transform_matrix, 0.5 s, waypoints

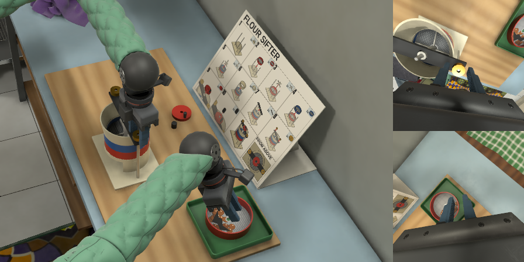R 958 -34 158, 46 -9 -88, -19 -98 0, 20. L 721 162 191, 0 0 -100, 54 -84 0, 42. Base. Camera 779 -906 1369, 5 68 -73, 100 0 7
right matrix: 0.865 -0.190 0.464 0.958 -0.167 -0.982 -0.091 -0.034 0.473 0.001 -0.881 0.158; gripper: 0.020
left matrix: 0.843 0.538 -0.002 0.721 0.538 -0.843 0.001 0.162 -0.001 -0.002 -1.000 0.191; gripper: 0.042
base: 0.000 0.000 0.000

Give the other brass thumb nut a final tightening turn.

right matrix: 0.865 -0.190 0.465 0.958 -0.167 -0.982 -0.090 -0.034 0.473 0.000 -0.881 0.158
left matrix: 0.653 0.757 0.000 0.718 0.757 -0.653 0.006 0.170 0.005 -0.004 -1.000 0.215
